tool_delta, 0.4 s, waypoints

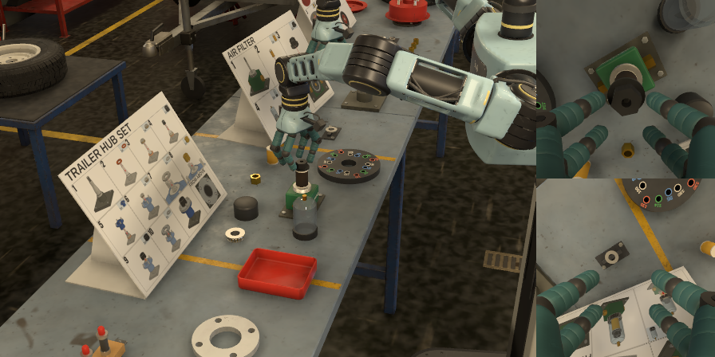R 131 685 1794, 0 100 0, -79 0 -62, 46, tips 19 -31 131, 19 31 131, -19 31 131, -19 -31 131. L 34 780 1456, 0 100 0, -76 0 -65, 36, tips 18 26 131, 19 -26 131, -19 -25 131, -19 25 131. Base. Camera 904, -2 50 87, 100 4 0

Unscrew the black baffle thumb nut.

R501500500500501499501t500500500i500501501m500501501r500499501 L509484500500500624499t500500500i500500500m500499500r500501500 B500500500
